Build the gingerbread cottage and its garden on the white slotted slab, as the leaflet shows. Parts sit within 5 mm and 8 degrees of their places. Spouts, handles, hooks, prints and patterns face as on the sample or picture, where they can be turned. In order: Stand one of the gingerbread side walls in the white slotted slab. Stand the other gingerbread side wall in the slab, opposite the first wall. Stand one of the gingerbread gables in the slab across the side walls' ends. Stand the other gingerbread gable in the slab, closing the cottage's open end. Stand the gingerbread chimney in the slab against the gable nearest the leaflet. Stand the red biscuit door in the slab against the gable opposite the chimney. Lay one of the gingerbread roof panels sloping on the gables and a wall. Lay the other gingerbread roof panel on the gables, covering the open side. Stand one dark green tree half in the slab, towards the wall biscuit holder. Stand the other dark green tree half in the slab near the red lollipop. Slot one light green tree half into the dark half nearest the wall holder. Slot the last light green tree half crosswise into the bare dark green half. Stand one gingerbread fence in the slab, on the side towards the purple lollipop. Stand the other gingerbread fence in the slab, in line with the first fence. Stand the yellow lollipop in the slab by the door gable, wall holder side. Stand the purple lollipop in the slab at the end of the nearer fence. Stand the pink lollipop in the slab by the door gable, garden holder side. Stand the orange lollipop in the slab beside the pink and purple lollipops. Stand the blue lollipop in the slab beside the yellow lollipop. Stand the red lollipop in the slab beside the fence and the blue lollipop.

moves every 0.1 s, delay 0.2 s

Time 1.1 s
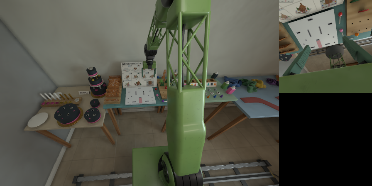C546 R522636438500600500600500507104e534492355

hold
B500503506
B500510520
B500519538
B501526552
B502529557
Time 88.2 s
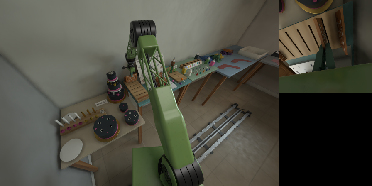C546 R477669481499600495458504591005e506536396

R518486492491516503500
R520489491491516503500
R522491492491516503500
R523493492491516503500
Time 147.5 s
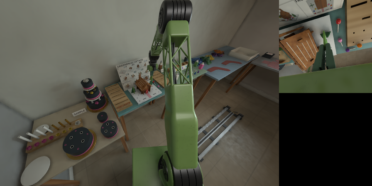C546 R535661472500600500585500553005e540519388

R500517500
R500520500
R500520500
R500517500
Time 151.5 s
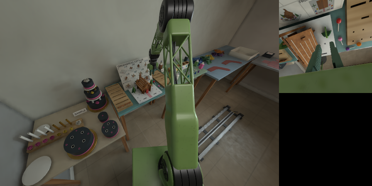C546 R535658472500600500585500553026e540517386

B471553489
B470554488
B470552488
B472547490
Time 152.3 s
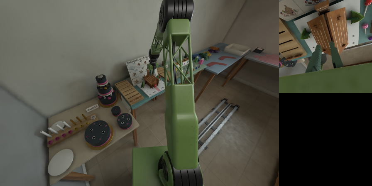C546 R535657472500600500585500553026e539517386

hold
hold
hold
hold
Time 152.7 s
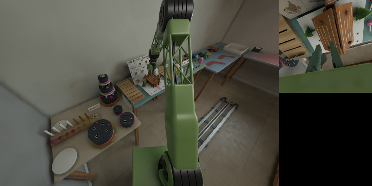C546 R535658472500600500585500553026e540517386

hold
hold
R496501495500499500500
R492503489500497500500
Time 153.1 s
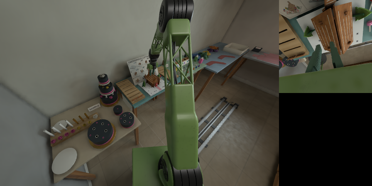C546 R535658472500600500585500553026e540517387

R488504484500493500500
R486506481500488500500
R485507480500484500500
R485508479500483500500
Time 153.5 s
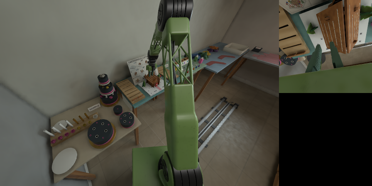C546 R530659466500600500579500561026e537515384

R484509479500482500500
R484508478500481500500
R484508479500481500500
R484508479499482500500
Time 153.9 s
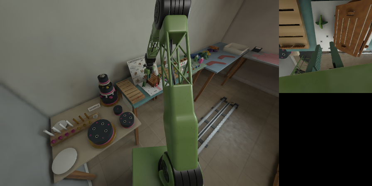C546 R524663457500600500559500580026e533512381

R484509479499482500500
R485508479500481500500
R485508478500481500500
R485509478500482500500
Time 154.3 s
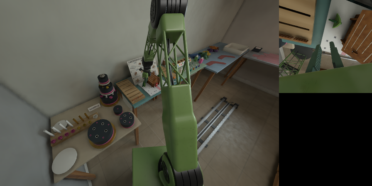C546 R518666449500600500538500592026e529511380

R486510479500482500500
R486511479499481500500
R485511479499481500500
R486511479500482500500
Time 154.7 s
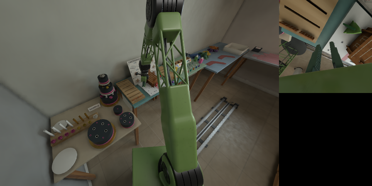C546 R510671438500600500507500600026e523510377

R485510479500482501500
R485510479500481500500
R485511479500481500500
R485510479500482500500
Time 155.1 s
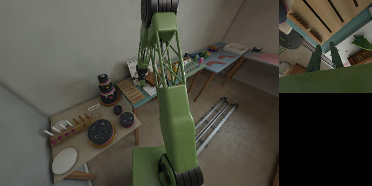C546 R504676429500600500479500598026e518510376

R485510480499482500500
R485510480499482500500
R485510480500484500500
R487510481500486500500
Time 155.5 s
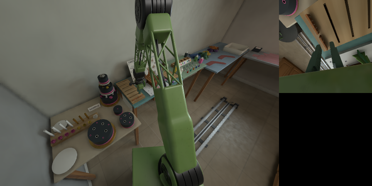C546 R498679421500600500456500590026e513511376

R488509484500491500500
R491509489500496501500
R495510493
R499511498500500500500
